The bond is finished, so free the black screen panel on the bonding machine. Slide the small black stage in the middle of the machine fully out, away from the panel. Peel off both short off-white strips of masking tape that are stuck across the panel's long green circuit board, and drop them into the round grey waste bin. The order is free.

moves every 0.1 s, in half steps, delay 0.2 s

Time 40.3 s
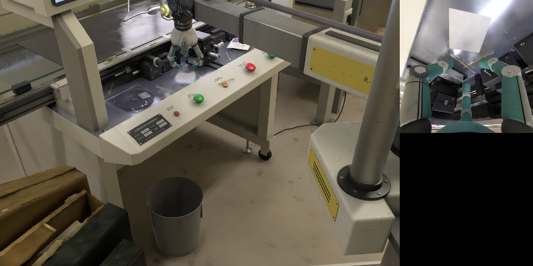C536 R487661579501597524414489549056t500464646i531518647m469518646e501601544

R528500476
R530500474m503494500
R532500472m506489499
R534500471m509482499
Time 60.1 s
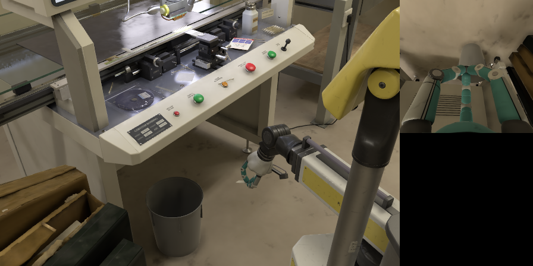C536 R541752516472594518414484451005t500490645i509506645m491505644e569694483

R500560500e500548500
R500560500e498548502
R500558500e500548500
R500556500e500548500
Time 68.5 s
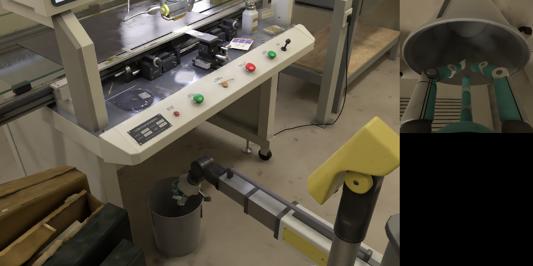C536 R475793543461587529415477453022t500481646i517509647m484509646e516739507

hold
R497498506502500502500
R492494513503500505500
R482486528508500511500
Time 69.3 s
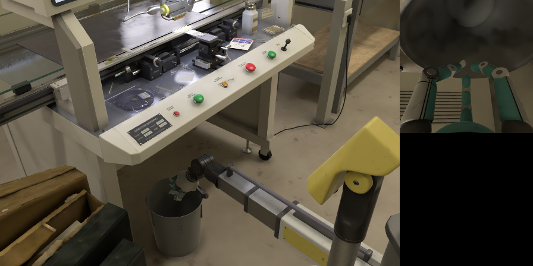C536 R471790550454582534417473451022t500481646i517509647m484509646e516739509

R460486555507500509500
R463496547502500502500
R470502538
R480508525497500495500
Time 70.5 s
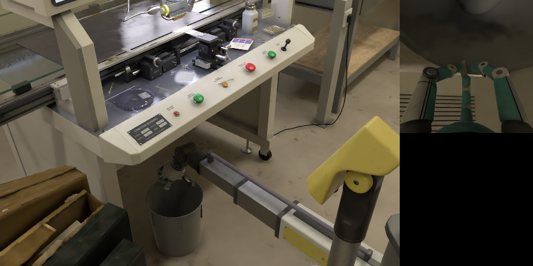C536 R459793565461587529415477453022t500481646i517509647m484509646e500739528

R498514502488498484500
R498512502490500486500
R498510502492500489500
R498510502493500489500
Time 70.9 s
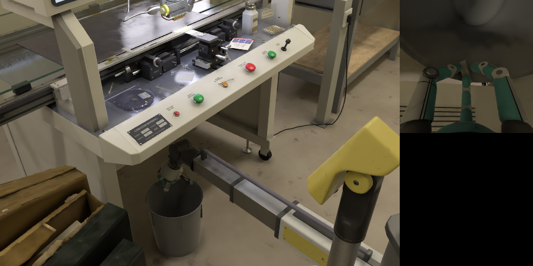C536 R459796565470593522413483454022t500481646i517509647m484509646e494739532

R498508502493500491500
R498504500495500493500
R500502500497500495500
hold
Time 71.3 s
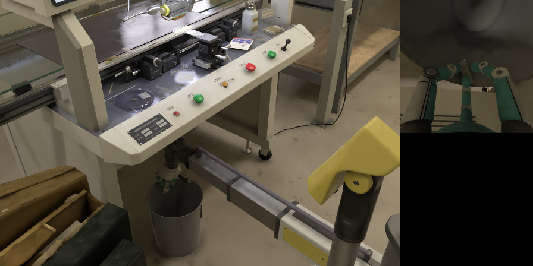C536 R459798566477596517412487455022t500481646i517509647m484509646e490739536

hold
hold
hold
hold
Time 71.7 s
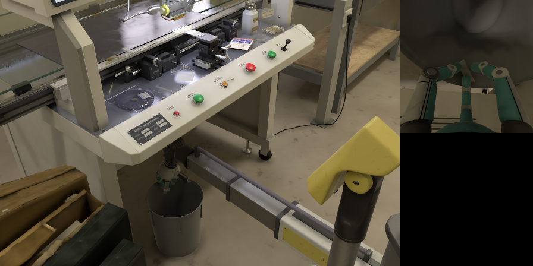C536 R459798565478596516412488455022t500481646i517509647m484509646e489739536

hold
hold
R502500498
R505498495502500502500
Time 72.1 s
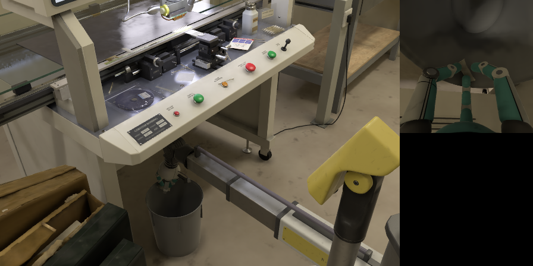C536 R459798565478596516412488455022t500481646i517509647m484509646e489739536

R509496491503500507500
R512492488507500509500
R512486488512500516500
R507478491517500523500
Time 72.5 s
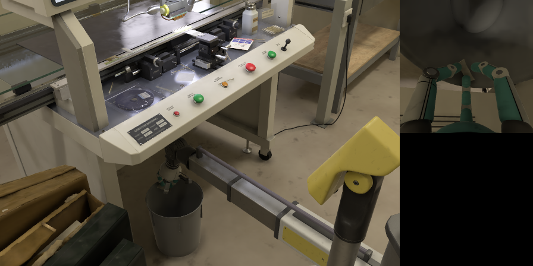C536 R460798564475595518412486455022t500481646i517509647m484509646e490739535

R503470494520500527500
R501464496522500529500
R499460496522500529500
R501460496520500529500
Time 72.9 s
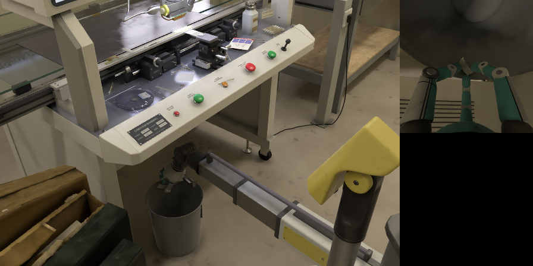C536 R460793563461588528415478452022t500481646i517509647m484509646e499739528

R500468498515500522500
R500478498508500513500
R498490500505500507500
R500496500502500502500
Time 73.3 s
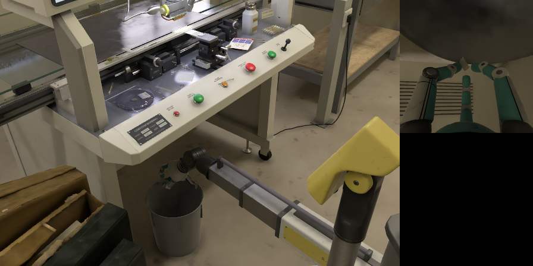C536 R460786563447576538419470449022t500481646i517509647m484509646e508739520

hold
hold
R500500500
hold
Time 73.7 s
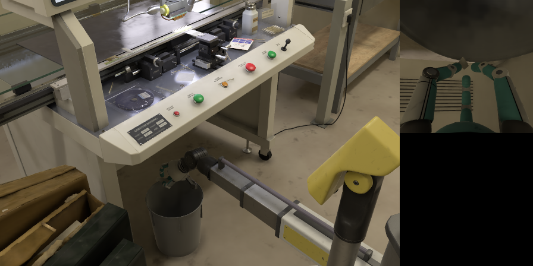C536 R460785563446574539420469449022t500481646i517509647m484509646e509739519

R498500500
R492502499
R482502497498500498500
R468504497
R460506496497502495500
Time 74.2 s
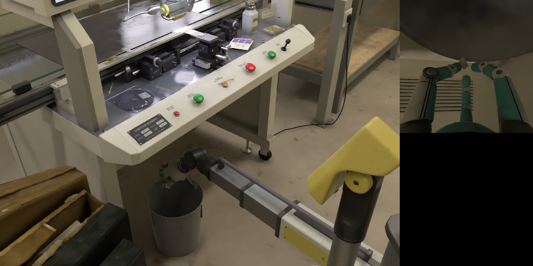C536 R459785563446574539420469449022t500481646i517509647m484509646e509739519

R464510497497502495500
R474510498495500493500
R486514498493500489500
R494520499490500486500
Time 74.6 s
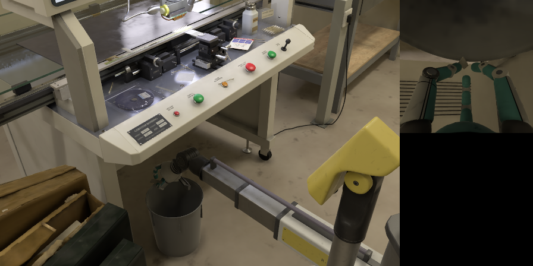C536 R453786562448577538419470450022t500481646i517509647m484509646e501739520

R498522500488500484500t500501500
R500524502486500482500
R498522502486500482500t500501501
R498520502488500484500t500500501
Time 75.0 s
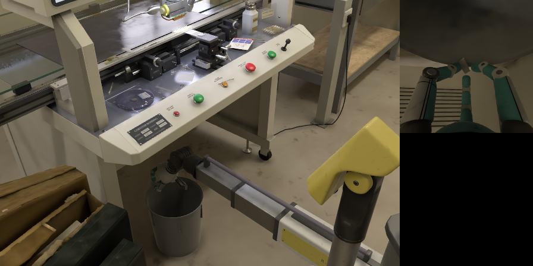C536 R451790562455583533416474452022t500481646i517509647m484509646e496739523

R498516500490500486500
R500512500492500489500
R500508502493500491500
R500508502493500491500t500499499
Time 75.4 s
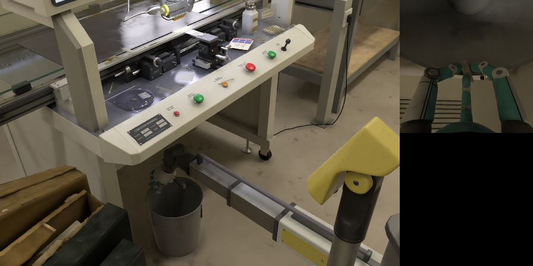C536 R451795562464590526414479454022t500482647i517509647m484509646e490739527

R500508500493500491500
R498508500495500493500m499501501
R498506502495500493500m498501501
hold
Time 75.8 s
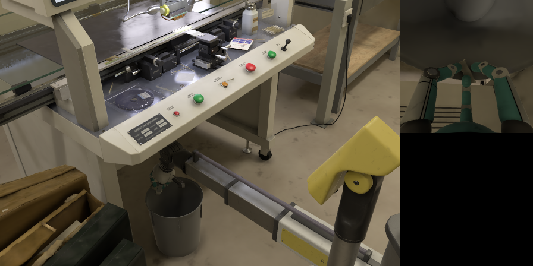C536 R451796562470593522413483455021t500481647i517509647m485508646e487739530

R500502502m497502501
R500502500498500498500
hold
Rm497502502
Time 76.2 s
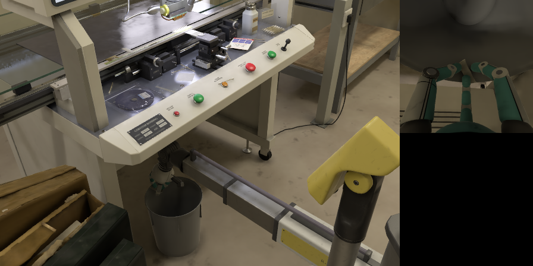C536 R451797562473594520412485455021t500481646i517509647m485508646e485739531

Rm497502502
hold
Rt500499500m496503501
R502500498t500495501i504502500m492505501
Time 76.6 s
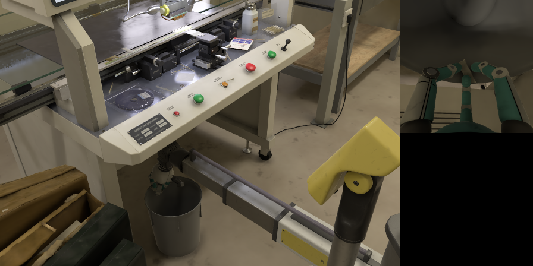C536 R451797562474595519412485455022t500481646i517509647m484509646e484739531

R502500498498500498500t500490501i507504500m488507501
R505500497t500487500i508505500m486508500
R502502498498500498500t500489500m487507500
R505502497498500498500t500492499m490506500
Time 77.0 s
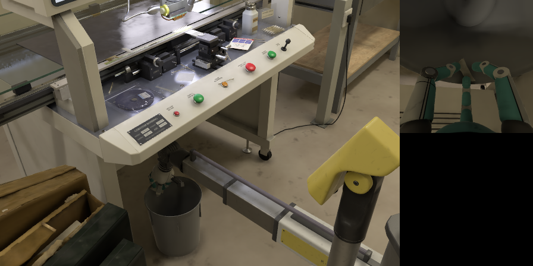C536 R451798561474595519412485455030t500477647i520511647m480512647e484739531

R503502496499500496500t500497500m494504501
R505502497m497502501
R503502496498500498500t500501500m500500501
Rt500503500m501499500
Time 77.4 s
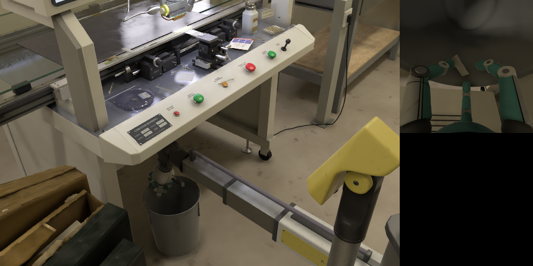C536 R452798561476595518412486455050t500465646i525515647m469518646e484739531

Rt500504500m502499500
Rm503498500
Rt500503500
Rm502499501
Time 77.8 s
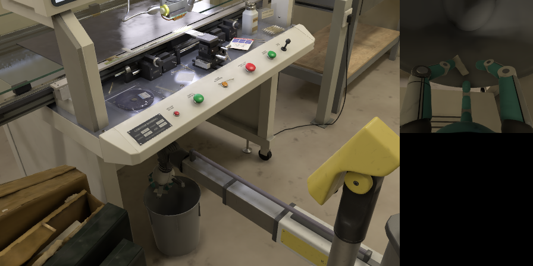C536 R453798560477596518411487455048t500468646i525515647m471517646e484739531

Rt500502500m501499501
hold
Rm500500501
hold
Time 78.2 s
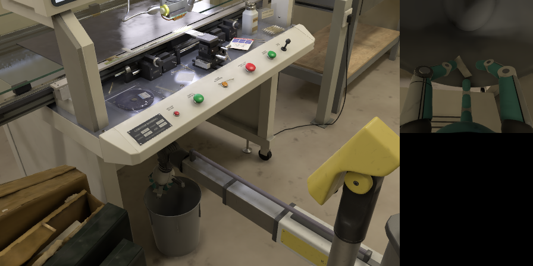C536 R453798560477596517412487455042t500471646i525515647m475515647e484739531

hold
R502500498498500498500i499499500m501499500
R505500495i496498500m504497500
R509500491498500498500t500499500i493496500m505497500
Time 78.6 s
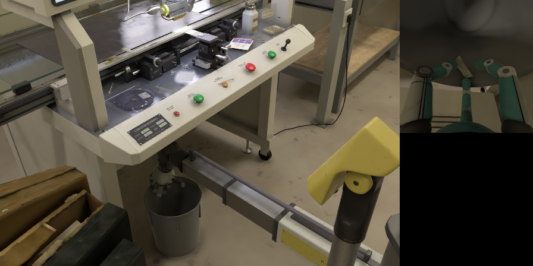C536 R453798560477596517411487455041t500472646i525515647m476514647e484739531

R512502488496500497500i496497500m505497500
R512504486495500493500i495497500
R510506487493500491500t500502499i497498498m504498498
R501506492492500487500t500511497i488493494m512493494
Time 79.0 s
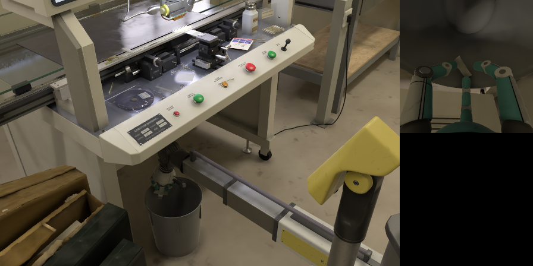C536 R454798558479596516411488456034t500471646i520512647m481511647e485739530

R494506501490500486500t500519492i479488487m522488486
R487504508491500491500t500522489i475486482m526485481
R484502510497500495500t500514493i483490488m517490487
R487498508502500502500t500504498i488496493m511496493
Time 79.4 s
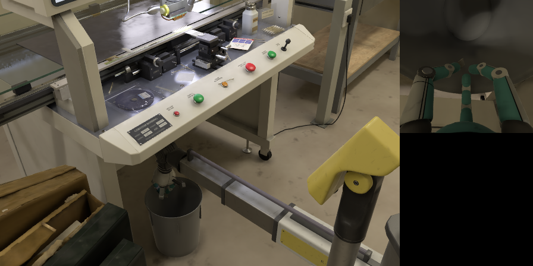C536 R455800557486598511410492456008t500482643i508505641m493504641e481739532

R489496507507500509500t500497502i496501499m504501499
R495492503510500516500t500488506i510508507m490508507
R496490501512500516500t500492505i508507506
R498488502514500516500t500497504i510507506m489508506
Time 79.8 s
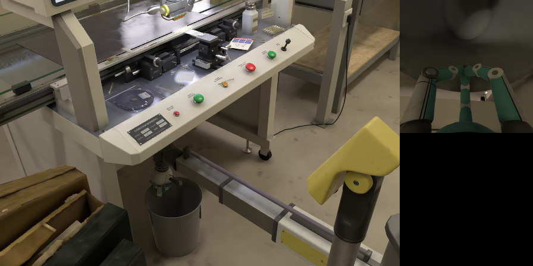C536 R453800559486598511410492456000t500487640i506500639m495500639e479739534

R498488502514500516500t500502502i505504503
R498486502512500516500t500503500
R495486503510500516500t500501500
R495486503510500514500
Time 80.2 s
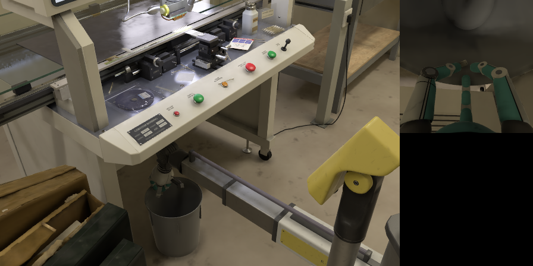C536 R452798559475595519412486455022t500480646i516509646m484508646e484739529

R495486503510500514500i499500500m501500500
R493486505508500511500
R491488509507500511500
R488488510507500509500
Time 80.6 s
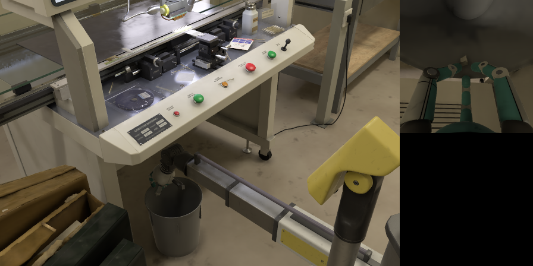C536 R450795560466590526414480454022t500482646i517509647m483509647e489739526

R488488510507500509500
R486488510507500509500t500499501
R486490512505500507500
R486494512503500505500
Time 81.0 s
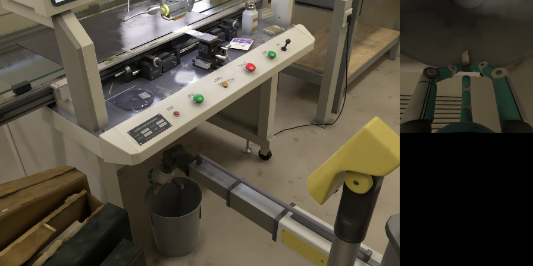C536 R448792562460586530415477453021t500481646i516509647m484509647e490739525

R486496512
R486498512t500501499
R484498514
R484498514
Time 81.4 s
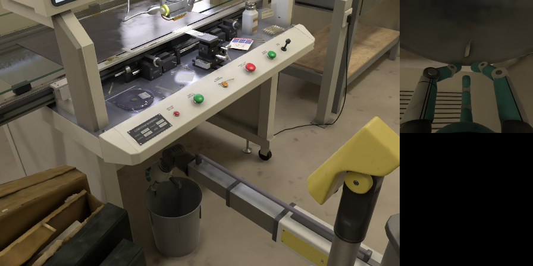C536 R445791564457584532416475452022t500480647i516509647m484509647e489739526

R484498512
R486500512
R488500510
R491500509t500499500
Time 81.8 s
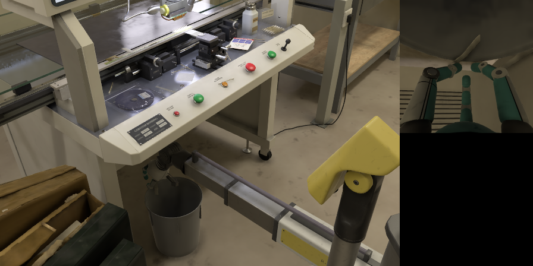C536 R442791567457584532416475452021t500482646i516509647m484509647e486739529

R493500505
hold
hold
hold
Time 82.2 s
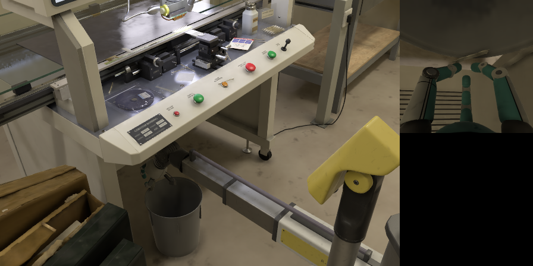C536 R440791569457584532416475452022t500481646i516509647m484509647e484739531

hold
R504500499502500502500t500499500i497498500m503498500
R509500495t500503499i496498498m504498498
R516500490t500511496i486492493m513493493
R522498487t500519491i478487485m522488485
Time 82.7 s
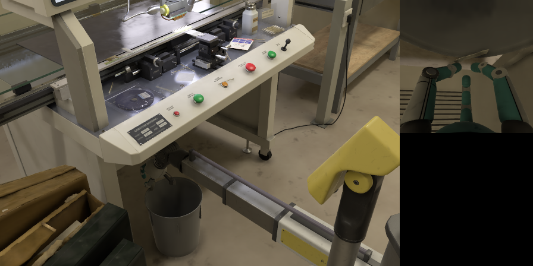C536 R440791569456584532416475452021t500480646i516509647m484509647e484739530

R530498488t500521488i475486481m525486481
R536498491t500512492i483491487m517491487
R543498496t500506496i490495493m510495493
R550498503t500490505i509506506m491506506
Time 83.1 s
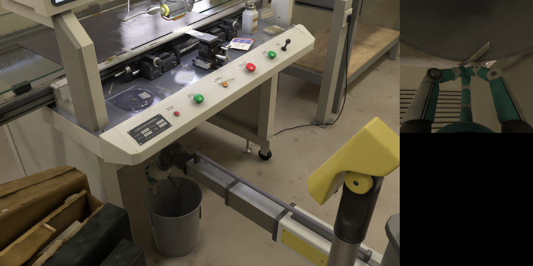C536 R444791566456583533416474452000t500492642i505502641m495502641e489739528

R557500510t500492503i507504504m493505504
R559500512t500495502i504503503m495503503
R559500512t500506498i493496496m506496497
R557500512t500514494i484491490m516491490
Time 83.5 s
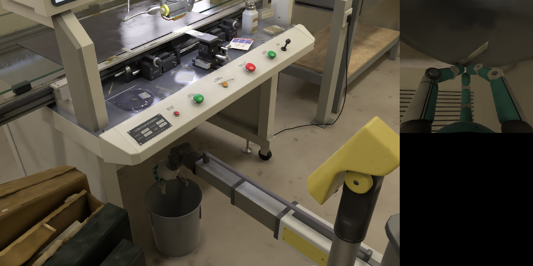C536 R454790567456584533416474452009t500485645i510505645m490505644e498739528

R555500514t500516491i480489485m520489485
R551498511500500502500t500509495i487493491m513493491
R549498511t500503498i494498496m506498496
R547500511t500491504i509506505m491506505
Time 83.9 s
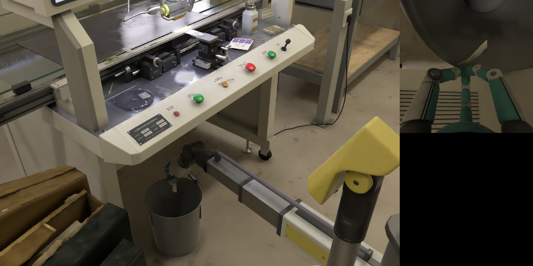C536 R465791569456584533416474452000t500491643i505501642m494502641e508739529

R539500510t500494502i505504503m494504503
R533500507m496503502
R526500504t500505498i494497497m506497497
R522500503t500512495i486492492m514492492
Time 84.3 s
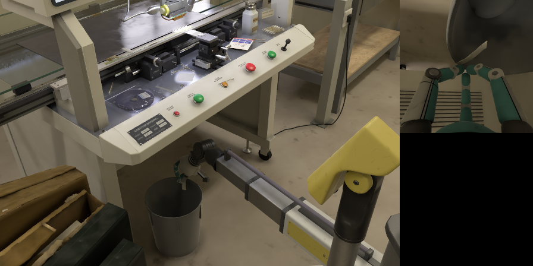C536 R475790572455583532416474452009t500485645i510505644m489505644e517739531

R518500503t500516492i481489486m520489487
R518500503t500511494i486492490m514493490
R518500503t500504498i493497496m506497496
R520500503t500493504i509506505m491506505
